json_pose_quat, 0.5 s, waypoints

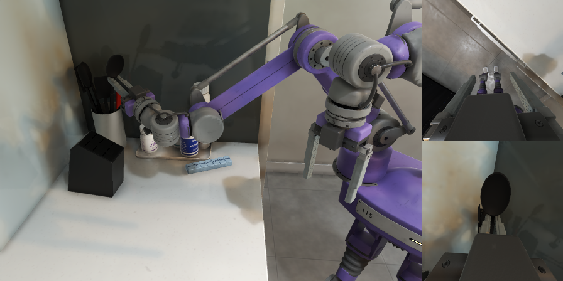R 531 -681 281, 5 -96 26, -100 -3 9, 9. L 408 -65 227, 0 0 -100, 0 -100 0, 80. Camera 892 159 621, -55 -65 -53, -76 65 0
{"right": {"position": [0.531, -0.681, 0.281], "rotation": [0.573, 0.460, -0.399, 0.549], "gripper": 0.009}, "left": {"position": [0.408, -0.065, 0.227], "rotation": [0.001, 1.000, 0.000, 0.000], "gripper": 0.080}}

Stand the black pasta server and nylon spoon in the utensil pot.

{"right": {"position": [0.527, -0.717, 0.214], "rotation": [0.575, 0.457, -0.412, 0.539], "gripper": 0.000}}
